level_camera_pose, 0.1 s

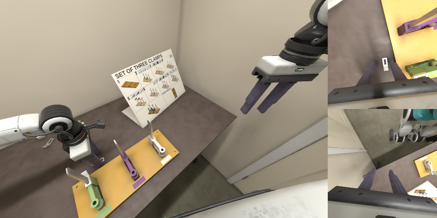R 301 272 264, 0 100 0, -100 0 -8, 50. L -280 491 187, 0 100 0, 53 0 -85, 52. Base. Camera 1340, 0 72 70, 100 0 0
R575568316500600500400500492050 L430623297500600500553500415052 B500500500

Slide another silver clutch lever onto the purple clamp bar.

L430624297500600500553500415052
